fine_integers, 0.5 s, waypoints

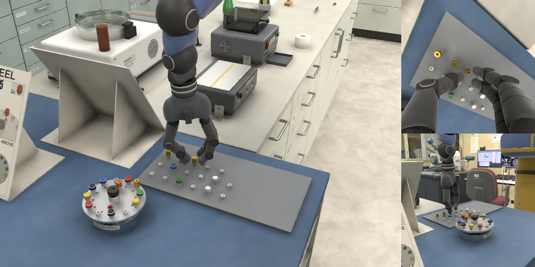R 775 -123 47, -10 -4 -99, -91 -39 10, 16, tips 0 -20 177, 15 19 178, -15 18 178. Base. Camera 490 667 659, 27 -79 -55, -95 -32 0
77490,-12261,4749,25533,-16815,-931,1593,0,-2001,17686,1517,1855,17795,-1517,1829,17827,0,0,0

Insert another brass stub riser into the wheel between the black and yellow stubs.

77466,-12235,4091,25552,-16826,-913,1547,0,-2030,17679,1517,1865,17790,-1517,1779,17847,4,1,-5
